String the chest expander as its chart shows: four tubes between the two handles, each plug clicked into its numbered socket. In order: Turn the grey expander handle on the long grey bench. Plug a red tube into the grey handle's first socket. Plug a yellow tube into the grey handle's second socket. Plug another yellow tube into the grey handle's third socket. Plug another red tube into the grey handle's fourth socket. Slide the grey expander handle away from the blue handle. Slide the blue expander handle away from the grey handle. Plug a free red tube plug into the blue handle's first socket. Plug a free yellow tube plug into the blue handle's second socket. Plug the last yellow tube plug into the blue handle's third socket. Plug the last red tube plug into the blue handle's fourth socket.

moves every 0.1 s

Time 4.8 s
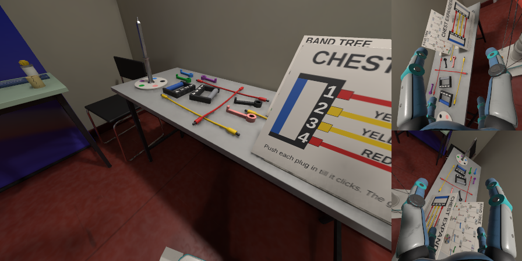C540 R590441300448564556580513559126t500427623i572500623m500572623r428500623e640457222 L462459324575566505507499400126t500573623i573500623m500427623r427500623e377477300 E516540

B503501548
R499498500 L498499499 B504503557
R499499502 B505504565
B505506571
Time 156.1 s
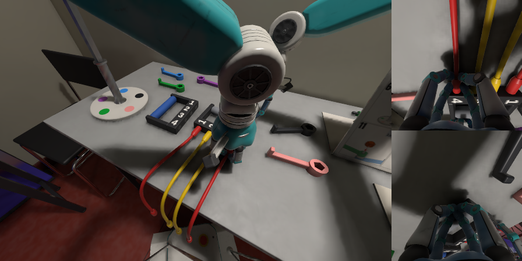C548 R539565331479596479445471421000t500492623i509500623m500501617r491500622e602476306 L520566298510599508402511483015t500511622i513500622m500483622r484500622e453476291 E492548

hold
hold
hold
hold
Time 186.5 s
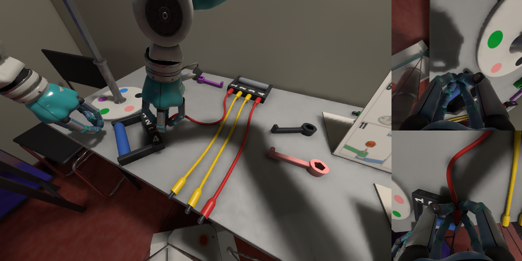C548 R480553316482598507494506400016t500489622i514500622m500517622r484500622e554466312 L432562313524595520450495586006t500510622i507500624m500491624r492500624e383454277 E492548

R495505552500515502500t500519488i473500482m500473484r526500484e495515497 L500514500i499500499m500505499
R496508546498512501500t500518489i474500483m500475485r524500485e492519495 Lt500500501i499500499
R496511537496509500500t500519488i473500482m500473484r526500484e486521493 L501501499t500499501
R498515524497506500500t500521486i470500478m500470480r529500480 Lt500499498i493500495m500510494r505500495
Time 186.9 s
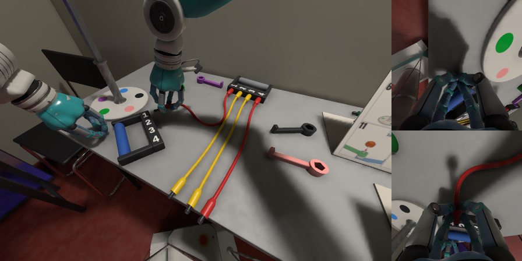C548 R478557336482598506476502403016t500489622i514500622m500517622r484500622e550474310 L432566313524595520450495586005t500510623i508500624m500492625r492500624e383457278 E492548

R499515512t500519488i473500482m500473484r526500484 Lt500488492i478500484m500524483r520500485
R499515504500501500500t500518489i474500483m500475485r524500485 Lt500497501i499500500m500504499r501500501
R499514500 Lt500501502m500502500r498500502
R500509499 Lt500500502i501500501
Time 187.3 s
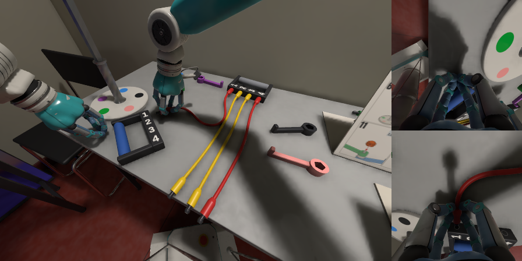C548 R478564340482598505473500404016t500488622i514500623m500517622r484500622e546480308 L432566313524595520450495586003t500509623i508500624m500492625r492500624e383457278 E492548

Lt500496500r501500500
hold
Lt500495499
Lt500497498i495500497m500509496r504500497
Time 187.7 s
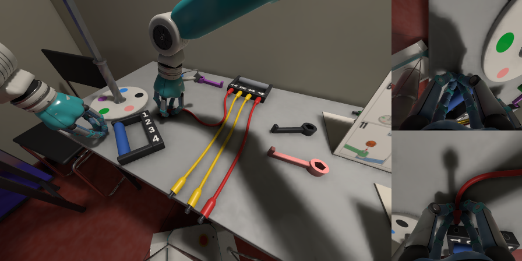C548 R478565340482598506473501404016t500488623i514500623m500517622r484500622e546481307 L432566313524595520450495586001t500507624i509500625m500493625r491500625e383457278 E492548

R500501500 Lt500496497i494500496m500509495r505500496
R500503499 Lm500509495
R500504499
R500504499 Lt500497498
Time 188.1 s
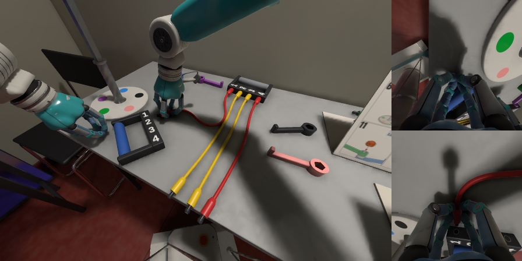C548 R477566340482598506473501404016t500488623i514500622m500517622r484500622e546482307 L432566313524595520450495586000t500507623i508500623m500494624r492500623e383457278 E492548

R500498499t500521485i470500478m500470480r529500480
hold
Lm500507496
Rt500521486 Lr504500498
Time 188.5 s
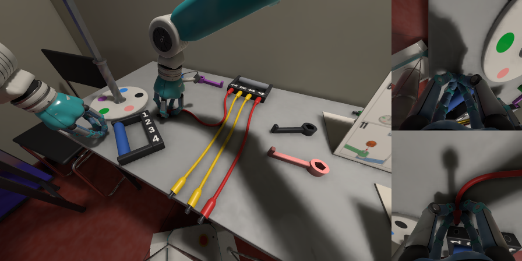C548 R477565340482598506473501404015t500489622i514500622m500517622r484500622e546481307 L432566313524595520450495586000t500507623i508500623m500494624r492500623e383457278 E492548

hold
hold
Rt500518489i474500483m500475485r524500485 Li495500497
R499497499500498501500 L501498499
R497495499500498502500 L502498500
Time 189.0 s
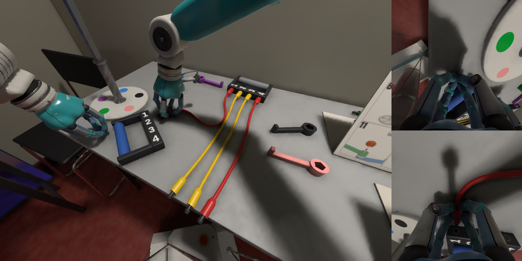C548 R477565340481598505475500403016t500488622i514500622m500517622r484500622e546482307 L432566313524595520450495586000t500507623i508500623m500494624r492500623e383457278 E492548

R496495499 L502499500
R496495499
R496497498 L501499499
R496498497 L502498500i496500498
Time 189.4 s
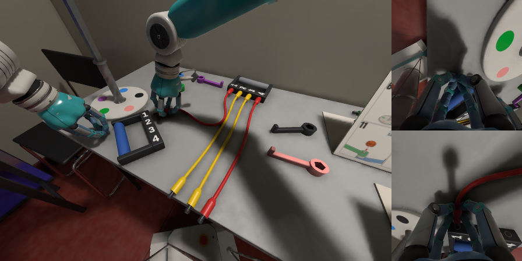C548 R475564339480598505475500403016t500488623i514500622m500517622r484500622e545481307 L433566314524595520450495586000t500507623i508500623m500494624r492500623e383457278 E492548

R496499497
R496498497 L502499500
R496498496
R496498496 L502499500
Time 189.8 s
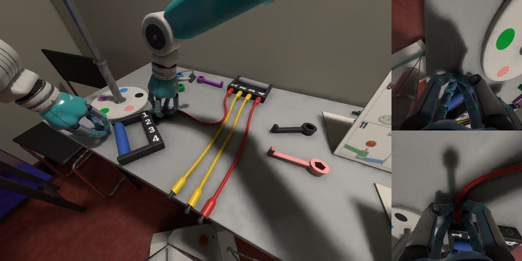C548 R473564338480598505475500403016t500488623i514500622m500517622r484500622e544481306 L433566314524595520450495586000t500507623i508500623m500494624r492500623e384457279 E492548

R497499497 L503498501
R497499498 L504498502m500506497
R497499498 L504498502
R497498498 L504498502
